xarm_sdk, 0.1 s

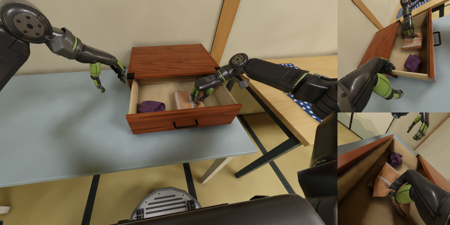R 503 -211 57, 0 19 -98, 5 98 19, 3, tips 15 37 125, 21 54 126, 5 55 126, -12 45 121, -27 49 109. L 482 135 207, 0 0 -100, -61 79 0, 66, tips 15 -6 125, 21 -87 126, 4 -87 125, -13 -87 122, -28 -90 109. Base. Head -8 49. Camera 99 -11 465, 65 -9 -76, -14 -99 0
right.set_servo_cartesian([503.0, -210.8, 57.5, 168.9, -0.6, 177.1])
right.set_gripper_position(25)
right.move_thumb(14.8, 36.8, 124.8)
right.move_index(21.2, 54.3, 126.5)
right.move_middle(4.8, 54.8, 125.6)
right.move_ring(-12.2, 45.4, 120.8)
right.move_little(-27.1, 49.2, 109.1)
left.set_servo_cartesian([482.2, 135.2, 207.5, 180.0, 0.2, -142.4])
left.set_gripper_position(585)
left.move_thumb(14.6, -6.1, 124.5)
left.move_index(21.2, -87.1, 125.5)
left.move_middle(3.9, -87.1, 125.0)
left.move_ring(-12.7, -87.5, 121.9)
left.move_little(-27.6, -90.2, 108.9)
base.move(0.0, 0.0, 0.0)
head.move(-8.0, 49.1)

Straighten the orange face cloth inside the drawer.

right.set_servo_cartesian([501.4, -208.2, 73.2, 170.4, -0.8, 176.1])
right.set_gripper_position(2)
right.move_thumb(21.0, 79.3, 100.6)
right.move_index(18.9, 29.2, 114.0)
right.move_middle(5.0, 42.2, 119.6)
right.move_ring(-11.2, 41.4, 118.7)
right.move_little(-27.0, 49.2, 109.1)
left.set_servo_cartesian([482.1, 135.2, 207.6, 180.0, 0.2, -142.4])
left.set_gripper_position(587)
left.move_thumb(14.7, -5.8, 124.5)
left.move_index(21.2, -87.3, 125.5)
left.move_middle(4.0, -86.8, 125.4)
left.move_ring(-12.6, -87.7, 121.9)
left.move_little(-27.4, -90.3, 109.1)
base.move(-0.1, -0.2, 0.0)
